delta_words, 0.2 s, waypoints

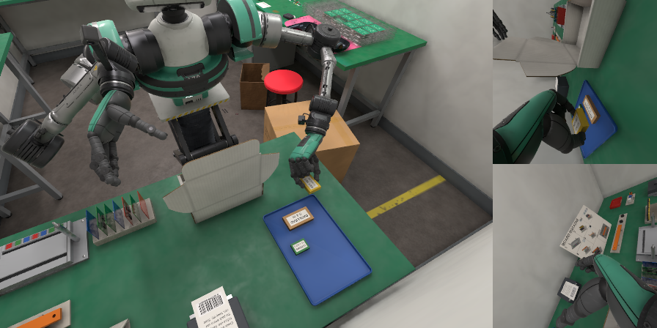R -210 327 292, 70 37 -61, -71 26 -66, 96, tips 15 -12 123, 21 106 124, 4 106 125, -13 107 122, -28 104 102. L 169 596 421, 30 74 -61, 89 0 45, 22, tips 15 -21 124, 15 -71 125, 6 -45 62, -10 -43 56, -22 -42 51. Base. Camera 692, -2 77 63, 100 3 0

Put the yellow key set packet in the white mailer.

R right 0 tipaway 0 L left 24 up 7 away 50 cw 9 close 15t502487497i502514497m500500500r500500500l500500500 B500500500
